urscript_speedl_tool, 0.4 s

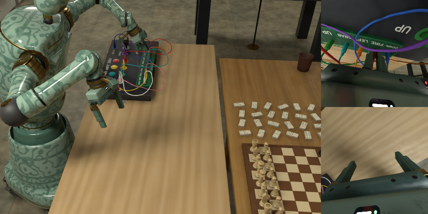R -165 847 1071, 31 94 -14, -44 1 -90, 110. L -60 1010 1824, 51 86 -3, 6 0 100, 10. Base. Camera 1840, 0 60 80, 100 -1 0

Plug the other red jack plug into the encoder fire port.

speedl(in_tool([0.000, 0.000, 0.000, 0.00, 0.00, 0.00]), a=5) # right
rq_move(0) # right
speedl(in_tool([0.002, 0.001, -0.006, 0.01, 0.00, 0.00]), a=5) # left
rq_move(196) # left
set_base([0.000, 0.000, 0.000])
